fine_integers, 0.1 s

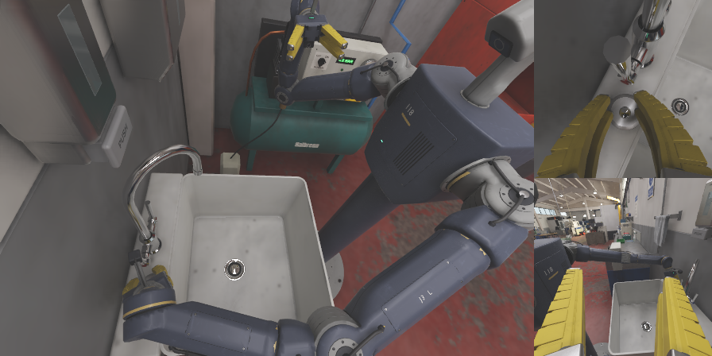R 334 -230 1330, 13 99 -7, 97 -14 -18, 110. L 804 178 891, 23 -48 -85, -90 -43 0, 36. Camera 645 366 1623, -26 -55 -80, -97 19 18
33394,-23045,132975,-14336,-10440,-11388,11010,80397,17795,89063,23442,-14726,6636,3595

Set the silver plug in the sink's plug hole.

33398,-23068,132974,-14334,-10435,-11391,11014,80560,17405,88463,23447,-14737,6650,3424
